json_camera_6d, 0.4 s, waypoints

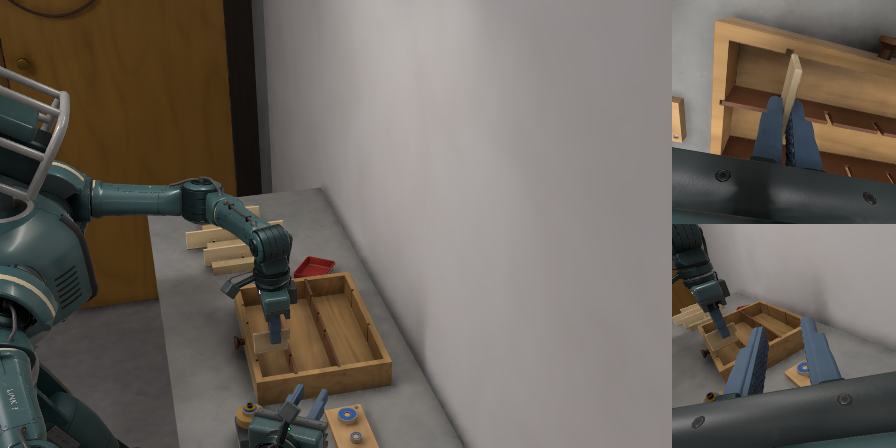R -40 273 1361, 32 -46 83, 95 15 -29, 30. L -119 217 1670, 1 87 49, -23 -47 85, 5. Base. Camera 1096, -1 -88 -48
{"right": {"position": [-0.040, 0.273, 1.361], "rotation": [-0.010, -0.878, -0.479, 0.946, 0.147, -0.288], "gripper": 0.030}, "left": {"position": [-0.119, 0.217, 1.670], "rotation": [-0.973, 0.119, -0.199, -0.231, -0.471, 0.851], "gripper": 0.005}, "base": [0.000, 0.000, 0.000]}

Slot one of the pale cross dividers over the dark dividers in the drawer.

{"right": {"position": [-0.040, 0.273, 1.361], "rotation": [-0.011, -0.878, -0.479, 0.947, 0.145, -0.288], "gripper": 0.030}, "left": {"position": [-0.118, 0.220, 1.668], "rotation": [-0.973, 0.119, -0.197, -0.230, -0.467, 0.854], "gripper": 0.000}, "base": [0.000, 0.000, 0.000]}
